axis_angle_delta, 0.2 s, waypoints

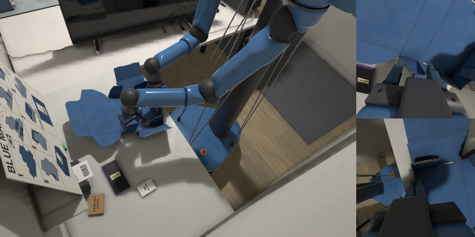R 411 38 852, -2 47 -88, 100 3 0, 7. L 572 89 876, 2 -9 -100, -94 -35 1, 62. Base. Camera 685 654 1877, -28 -44 -85, -92 38 11

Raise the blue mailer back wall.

right position: 0.2 0.1 -0.4; rotation: 0.71 -0.54 -0.45 0.1; gripper: 0.0
left position: -2.4 -0.1 0.6; rotation: -0.03 0.78 0.63 1.7; gripper: 6.0
base: 0.0 0.0 0.0
